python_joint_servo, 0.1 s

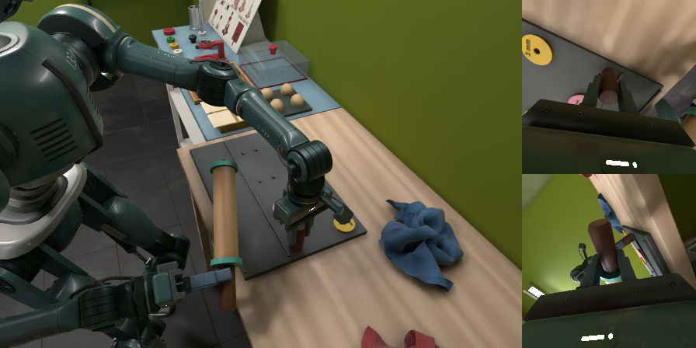R joints -23 20 -6 130 -139 20 -91, 426 -161 88, 90 43 -9, -25 32 -92, 29. L joints 80 -3 -84 47 -101 88 3, 560 -29 63, -1 -1 -100, -73 -68 1, 30. Torso joints 359. Base. Camera 530 -461 655, -9 71 -70, 99 13 1
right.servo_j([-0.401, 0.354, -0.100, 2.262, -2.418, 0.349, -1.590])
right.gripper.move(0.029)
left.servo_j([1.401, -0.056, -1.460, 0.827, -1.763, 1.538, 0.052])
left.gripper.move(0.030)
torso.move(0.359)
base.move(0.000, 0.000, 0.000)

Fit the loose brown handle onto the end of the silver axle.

right.servo_j([-0.401, 0.355, -0.102, 2.262, -2.412, 0.343, -1.588])
right.gripper.move(0.018)
left.servo_j([1.424, 0.074, -1.399, 1.031, -1.718, 1.555, 0.142])
left.gripper.move(0.022)
